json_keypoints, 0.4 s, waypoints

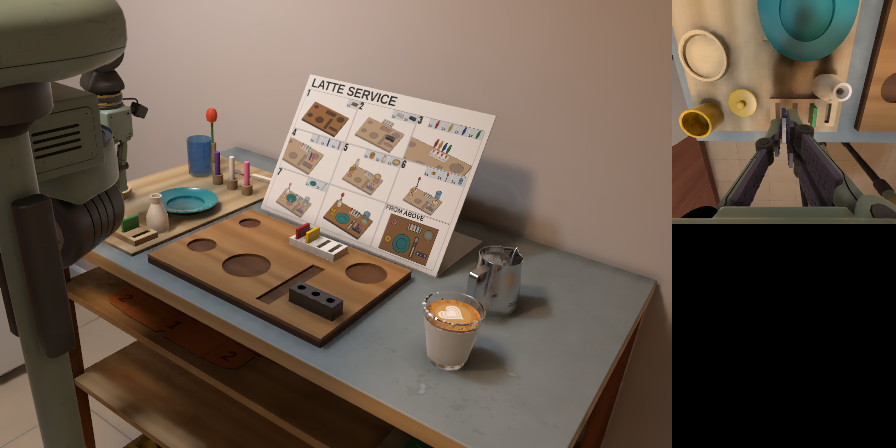R 470 256 96, 0 0 -100, 0 -100 0, 6. Base. Camera -167 -689 546, 74 51 -43, 59 -81 6
{"arm": {"points": [470.3, 255.5, 215.6, 469.7, 268.6, 95.7, 469.8, 242.7, 95.6]}, "base": [0.0, 0.0, 0.000]}

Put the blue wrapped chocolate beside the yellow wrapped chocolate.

{"arm": {"points": [525.8, 123.2, 270.5, 531.4, 135.9, 150.6, 531.5, 110.8, 150.6]}}
